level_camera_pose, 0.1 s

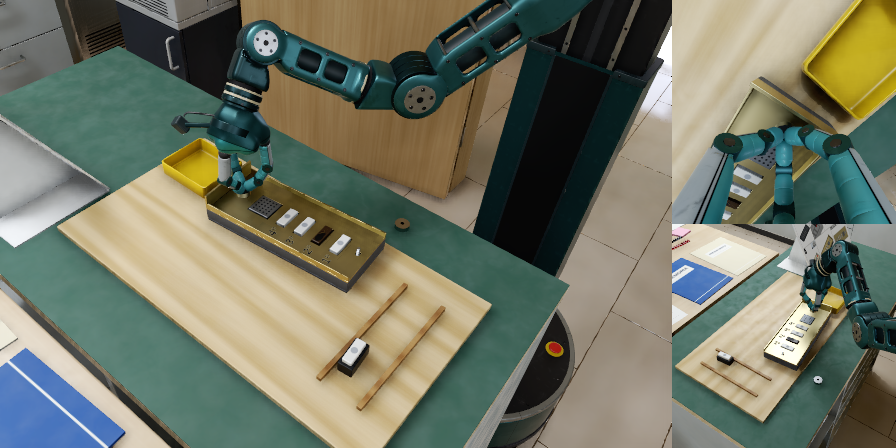R -134 668 769, -1 100 0, 48 0 88, 3, tips 0 -10 151, 8 5 151, -8 5 151. Base. Camera 1591, 3 70 71, 100 -4 0
R466667442499600500548500588003t500500500i500500500m500500500 B500500500

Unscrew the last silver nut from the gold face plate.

R467670442499600501493499600007t500498501i502501502m498501502
